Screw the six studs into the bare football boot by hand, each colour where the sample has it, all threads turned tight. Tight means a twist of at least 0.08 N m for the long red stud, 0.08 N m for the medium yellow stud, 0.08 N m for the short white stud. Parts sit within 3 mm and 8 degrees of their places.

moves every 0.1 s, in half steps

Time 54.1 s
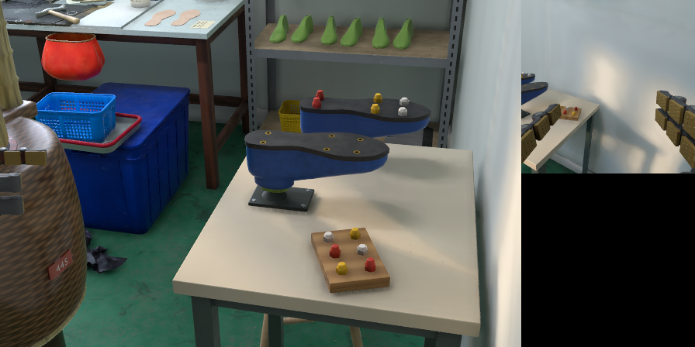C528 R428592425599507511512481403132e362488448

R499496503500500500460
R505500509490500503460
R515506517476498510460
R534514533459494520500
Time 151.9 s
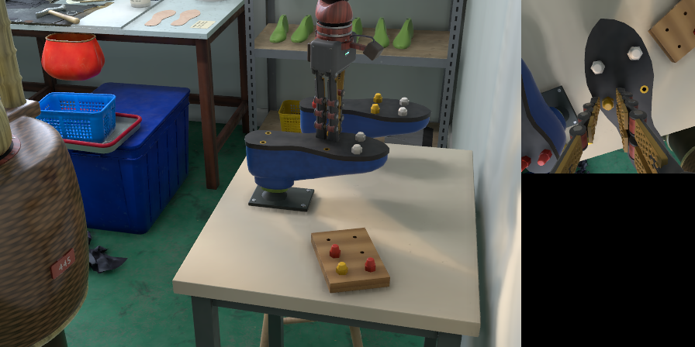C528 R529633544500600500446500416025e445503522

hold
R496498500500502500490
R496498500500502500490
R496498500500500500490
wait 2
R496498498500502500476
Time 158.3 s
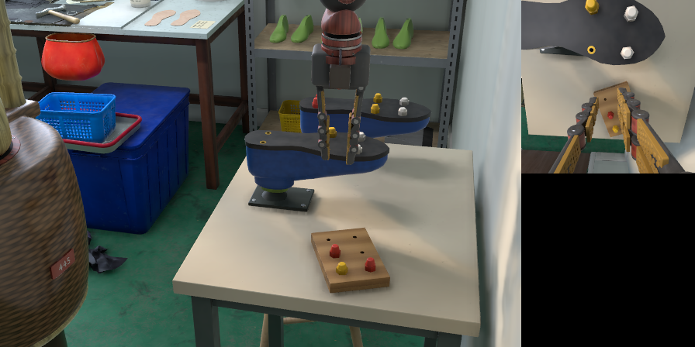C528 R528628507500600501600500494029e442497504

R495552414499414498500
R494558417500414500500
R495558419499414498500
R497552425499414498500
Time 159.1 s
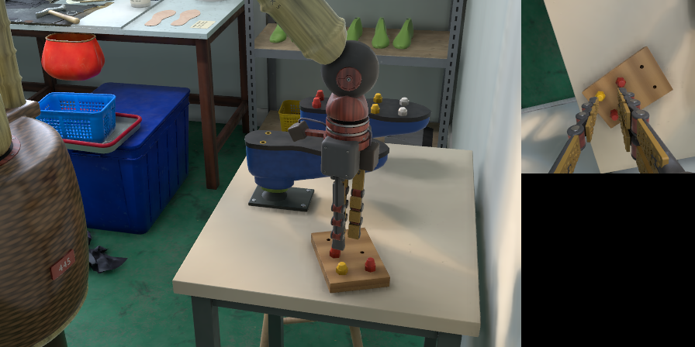C528 R527650477500600500535500594029e451509488

R496514477499434498500
R498506485499458498500
R499500494500482500500
R497496499500496500500
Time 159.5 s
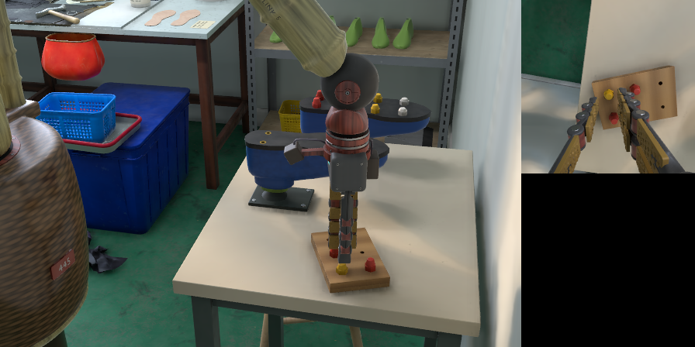C528 R527653473500600500502500600029e452511487

hold
hold
R496510500500500500500
R496522500
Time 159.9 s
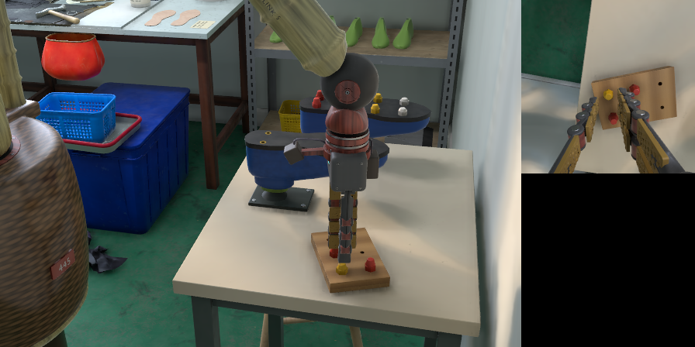C528 R527653473500600500502500600029e452511487

R496534500500498500500
R497534499
R497526499
R497514499
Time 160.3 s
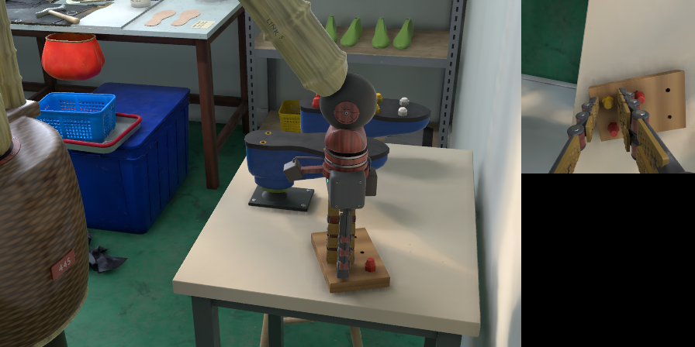C528 R527661473500600500501500600029e455516486

R497504499
hold
hold
R497498499500500500471
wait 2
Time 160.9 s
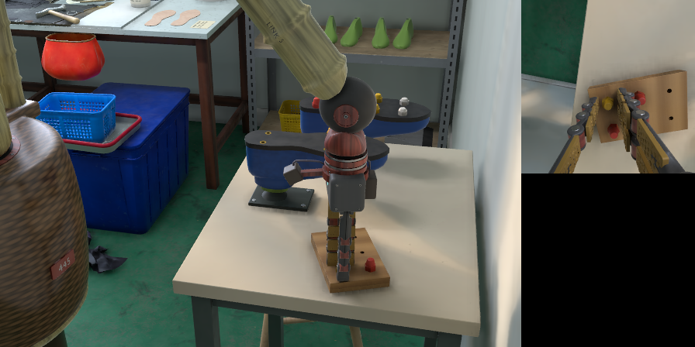C528 R527662473500600500501500600029e455516486

hold
hold
hold
hold
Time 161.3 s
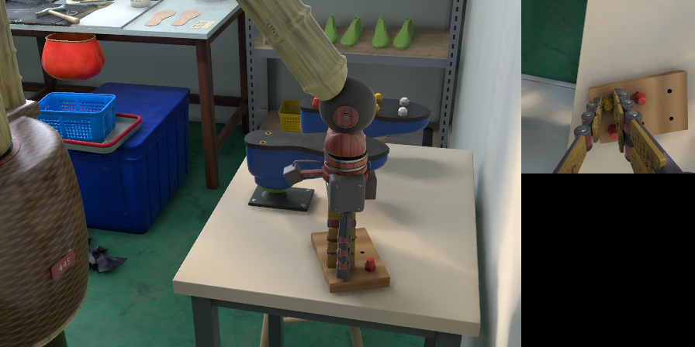C528 R527662474500600500501500600016e455516486

hold
hold
hold
R497492499
R497486499
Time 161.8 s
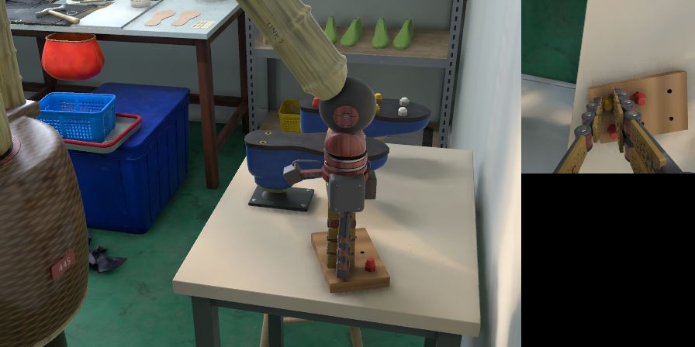C528 R527662474500600500501500600016e455516486

R497472499
R497460499
R499446505500488500500
R496438516501468502500
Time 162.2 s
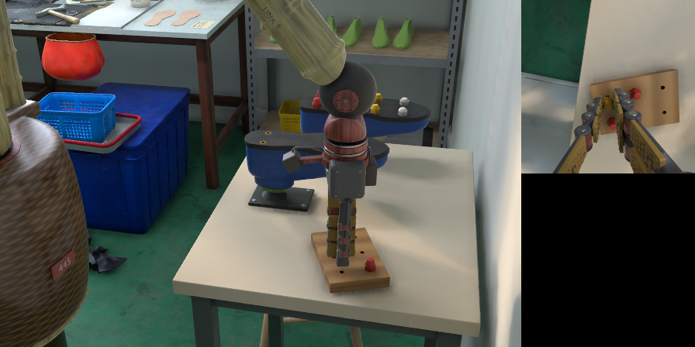C528 R527655474501600500498500600016e452511487

R496432533500442500500
R496432551500416500500
R495436566500398500500
R495442573501392502500
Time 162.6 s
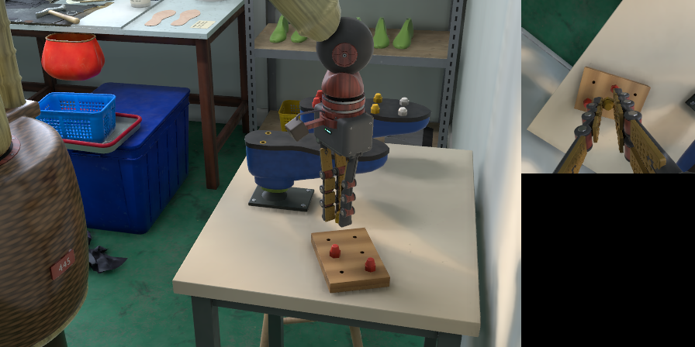C528 R526641484501600500445501583016e446503493

R497446576501392502500
R495448578501392502500
R494450579500392500500
R494452579502390499500
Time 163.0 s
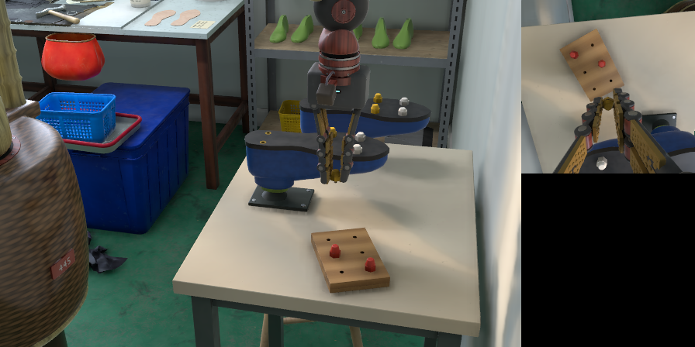C528 R526631501500600499402500519016e442497501

R496454579502390499500
R496460579501392502500
R498468574501392502500
R495478566501392502500
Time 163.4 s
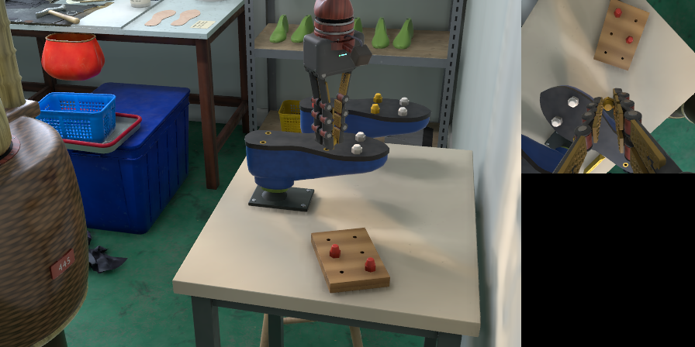C528 R526623518500600499418500443016e439494509

R494488555502394499500
R495492545502398499500
R495496534502410499500
R496498524500430500500
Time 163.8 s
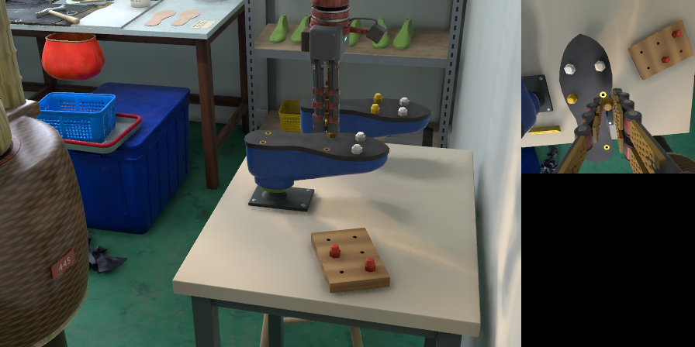C528 R525622528500600500477500403016e438494513

R498498513500456500500
R498496504500480500500
hold
R497494499502500499500
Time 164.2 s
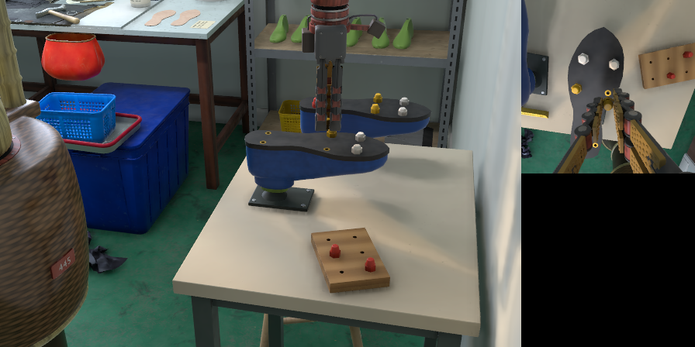C528 R525622530500600500497500400016e438494514

hold
R497496499
R497504499
R497516499
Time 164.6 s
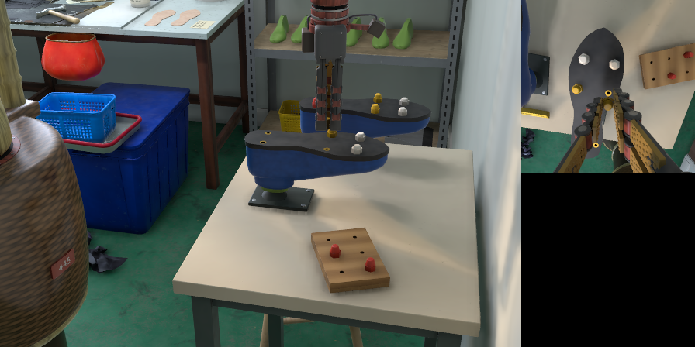C528 R525622530501600500497500400016e438494514

R497526499
R497534499500500500500
R497534499
R497530499
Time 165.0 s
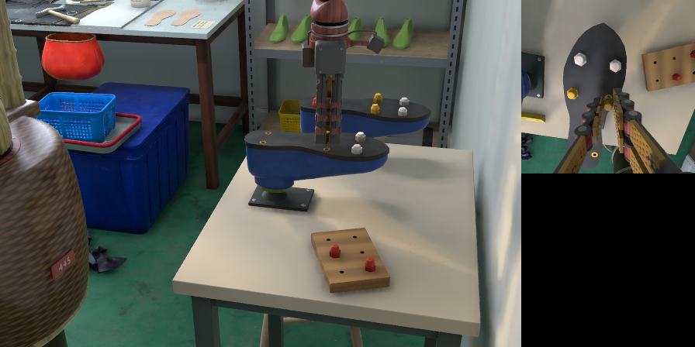C528 R525630530500600500497500400016e441498515

R497518499
R497510499
R497506499
hold
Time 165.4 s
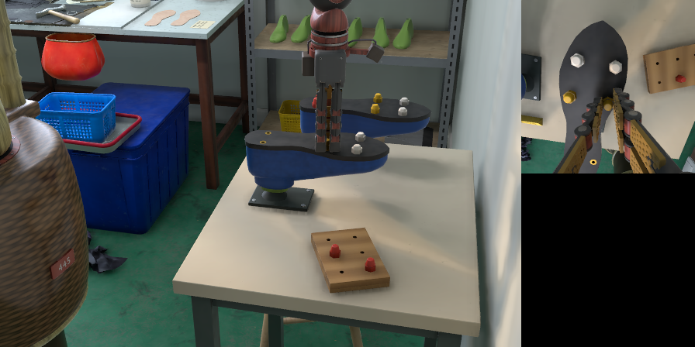C528 R525632530500600500497500400016e443499515

hold
R497502499500546500500
R497502499500592500500
R497502499500614500500
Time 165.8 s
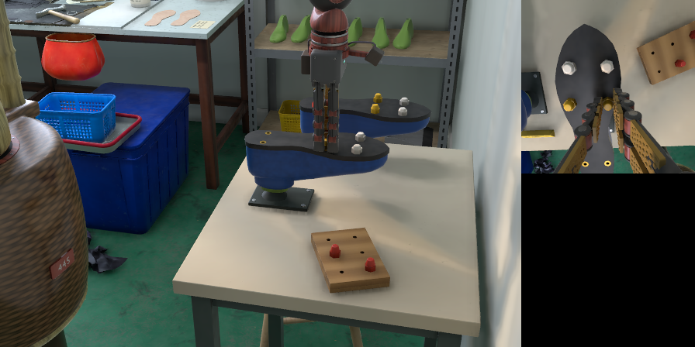C528 R525632530500600500466500406016e443499515

R497502499500616500500
R497502499500616500500
R496502500500616500500
R496502500500616500500
